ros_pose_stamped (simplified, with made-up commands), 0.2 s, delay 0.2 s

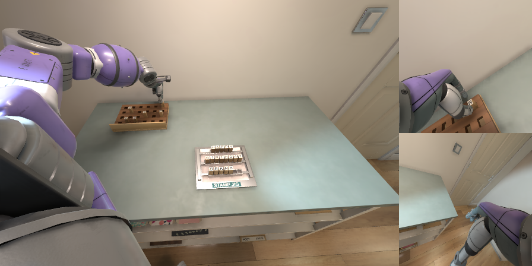R 441 -261 317, 0 0 -100, 100 0 0, 96, tips 15 -12 123, 21 106 124, 4 106 125, -13 107 122. L 459 659 69, 0 0 -100, -65 -76 0, 10, tips 15 -29 124, 15 -65 125, 6 -44 74, -10 -40 66. Base. Head 46 47. Camera 144 57 525, 47 49 -74, 72 -69 0
right_pose: {position: {x: 0.4405, y: -0.2610, z: 0.3166}, orientation: {x: -0.707, y: -0.707, z: 0.000, w: 0.000}}
right_gripper: {position: 0.0960}
right_thumb: {thumb_x: 0.0150, thumb_y: -0.0120, thumb_z: 0.1231}
right_index: {index_x: 0.0211, index_y: 0.1056, index_z: 0.1242}
right_middle: {middle_x: 0.0040, middle_y: 0.1063, middle_z: 0.1253}
right_ring: {ring_x: -0.0125, ring_y: 0.1067, ring_z: 0.1216}
left_pose: {position: {x: 0.4586, y: 0.6586, z: 0.0685}, orientation: {x: -0.939, y: 0.344, z: 0.000, w: 0.001}}
left_gripper: {position: 0.0103}
left_thumb: {thumb_x: 0.0150, thumb_y: -0.0289, thumb_z: 0.1243}
left_index: {index_x: 0.0150, index_y: -0.0647, index_z: 0.1254}
left_middle: {middle_x: 0.0065, middle_y: -0.0437, middle_z: 0.0742}
left_ring: {ring_x: -0.0097, ring_y: -0.0404, ring_z: 0.0660}
base: {forward: 0.0000, left: 0.0000, turn_left: 0.000}
head: {pan: 0.804, tilt: 0.828}

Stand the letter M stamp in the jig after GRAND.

left_pose: {position: {x: 0.4605, y: 0.6587, z: 0.0528}, orientation: {x: -0.939, y: 0.344, z: 0.000, w: 0.001}}
left_gripper: {position: 0.0102}
left_thumb: {thumb_x: 0.0150, thumb_y: -0.0290, thumb_z: 0.1243}
left_index: {index_x: 0.0148, index_y: -0.0638, index_z: 0.1254}
left_middle: {middle_x: 0.0064, middle_y: -0.0439, middle_z: 0.0743}
left_ring: {ring_x: -0.0097, ring_y: -0.0405, ring_z: 0.0660}
head: {pan: 0.802, tilt: 0.828}
